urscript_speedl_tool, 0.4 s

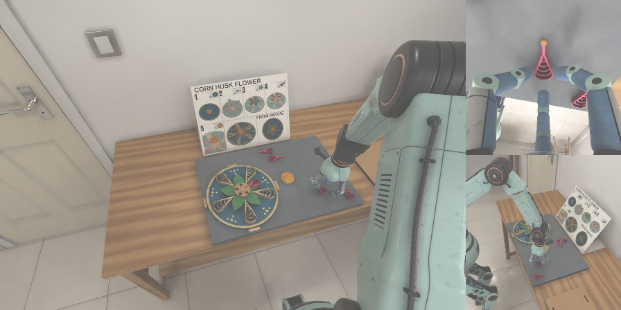R 345 698 442, 0 100 -1, 100 0 -1, 35, tips 0 -25 146, 22 12 147, -22 13 146. Base. Camera 755, 0 76 65, 100 0 0

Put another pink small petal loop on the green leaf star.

speedl(in_tool([0.002, -0.003, 0.047, 0.00, 0.00, 0.00]), a=5)
rq_move(195)
set_thumb([0.000, 0.005, 0.000])
set_index([-0.005, -0.003, 0.000])
set_middle([0.005, -0.002, 0.000])
set_base([0.000, 0.000, 0.000])
